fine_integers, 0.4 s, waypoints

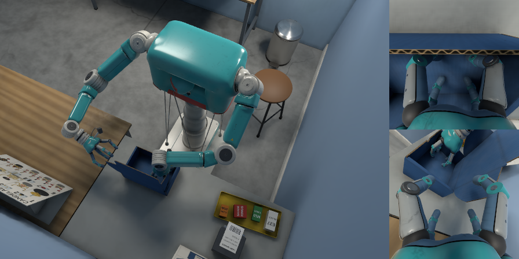R 541 -192 145, 4 89 -45, 100 -4 1, 91, tips 0 -52 123, 51 0 123, 0 52 124, -53 0 123. L 469 47 15, 0 -1 -100, -75 67 -1, 60, tips 0 37 123, 37 0 123, 0 -36 123, -37 0 123. Base. Camera 806 362 1435, -40 -18 -90, -45 89 2
54140,-19233,14469,-15848,-15244,-9806,9061,0,-5205,12305,5148,0,12324,0,5197,12366,-5269,0,12287,46904,4684,1508,-12853,28664,-171,5973,0,3666,12309,3718,0,12315,0,-3647,12308,-3681,0,12286,0,0,0

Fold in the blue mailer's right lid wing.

53596,-16850,14141,-16023,-15293,-9470,9120,0,-5260,12299,5181,0,12323,0,5228,12364,-5276,0,12312,46705,5064,-470,-12973,28751,-152,5974,0,3666,12409,4170,0,12512,0,-3675,12317,-4594,0,12549,21,0,4
